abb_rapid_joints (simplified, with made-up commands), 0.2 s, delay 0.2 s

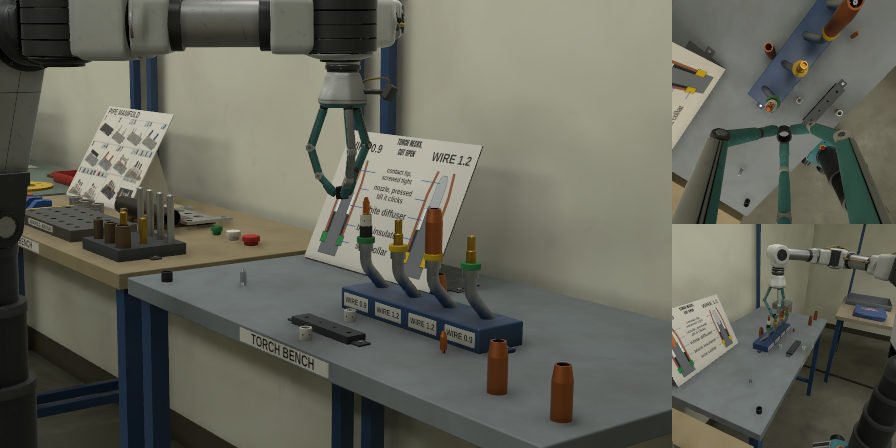R joints 91 53 -89 91 -90 91 38, 545 -245 220, 1 1 -100, -100 0 -1, 17, tips 0 -15 198, 13 7 199, -12 7 199. Torso joints 428. Base. Camera -818 -1569 482, 70 69 -17, 70 -71 1
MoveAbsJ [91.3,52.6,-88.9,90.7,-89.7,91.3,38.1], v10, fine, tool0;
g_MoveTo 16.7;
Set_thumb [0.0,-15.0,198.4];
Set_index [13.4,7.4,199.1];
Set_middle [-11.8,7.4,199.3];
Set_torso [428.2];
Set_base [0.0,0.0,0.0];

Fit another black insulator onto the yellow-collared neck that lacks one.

MoveAbsJ [90.9,58.4,-88.0,81.9,-90.4,92.1,23.7], v300, fine, tool0;
g_MoveTo 1.8;
Set_thumb [0.0,-8.0,196.3];
Set_index [1.5,1.3,195.0];
Set_middle [-0.8,-0.7,194.3];
